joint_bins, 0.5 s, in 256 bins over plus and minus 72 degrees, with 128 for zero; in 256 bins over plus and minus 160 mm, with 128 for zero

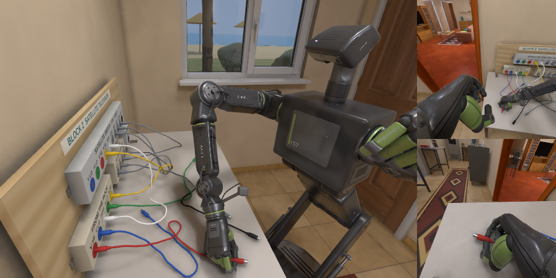R joints 105 6 -142 93 58 7 90, 429 91 -3, -36 34 -87, 70 71 -1, 0, tips 17 36 105, 19 57 107, 6 44 65, -10 41 57, -21 40 52. L joints 130 81 -72 124 114 -85 71, 322 238 409, 5 -58 -82, -100 -10 0, 10, tips 17 -29 107, 18 -65 108, 6 -44 74, -10 -40 66, -21 -39 60. Torso joints 376. Base. Camera 693 367 574, -45 -77 -45, -87 49 3

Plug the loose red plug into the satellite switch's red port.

123 161 167 155 118 70 143 0 128 122 132 127 133 133 128 129 127 127 129 127 128 129 127 128 128 128 127 128 127 128 26 128 128 128 128 128 128 128 128 128 128 128 128 128 128 128 126 128 128 128
